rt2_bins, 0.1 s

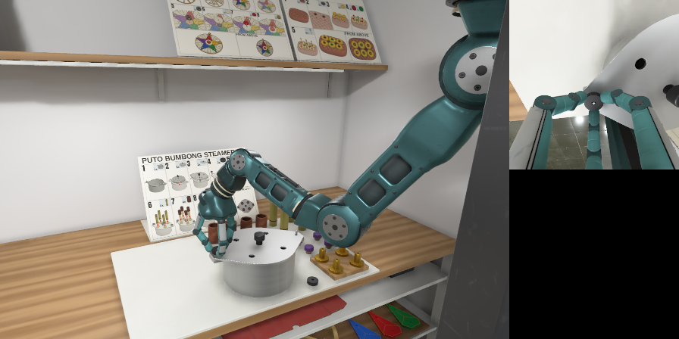R 373 406 127, -1 0 -100, -22 -98 1, 24, tips 0 -21 151, 18 10 151, -17 10 151. Base. Camera -419 351 573, 96 -4 -28, -4 -100 2

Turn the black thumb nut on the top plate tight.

0 128 128 128 128 128 124 239 128 127 129 128 128 128 128 128 128 128 128 128
